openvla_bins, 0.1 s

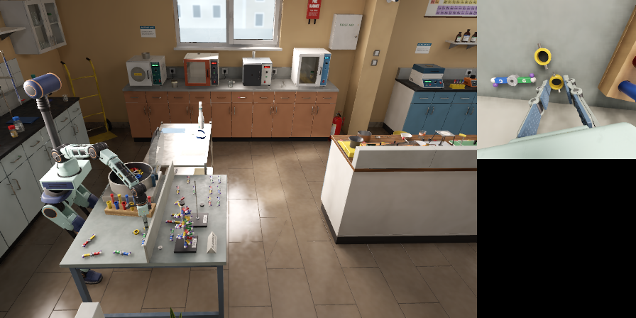R -585 423 1877, 0 86 51, -39 -47 79, 33. Base. Camera 1351, 1 -86 -51

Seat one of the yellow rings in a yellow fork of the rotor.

128 126 127 128 128 128 49 128 128 128
